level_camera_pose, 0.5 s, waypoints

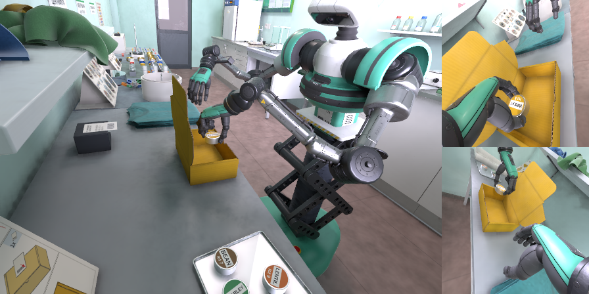R -60 312 945, -3 100 -8, -33 -9 -94, 62, tips 15 8 124, 21 85 126, 4 85 125, -13 86 122, -27 88 109. L -5 335 650, -9 100 4, 86 10 -50, 44, tips 15 -15 124, 24 -75 126, 6 -74 126, -10 -43 56, -22 -42 51. Base. Camera 1244, 3 50 87, 100 -7 0
R485578486497600492467491406062t500500500i500500500m500500500r500500500l500500500 L499584412491600504586510450044t500500500i500500500m500500500r500500500l500500500 B500500500

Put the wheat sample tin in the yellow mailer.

L491602435491599506579511439030t502476495i498513498m500513497
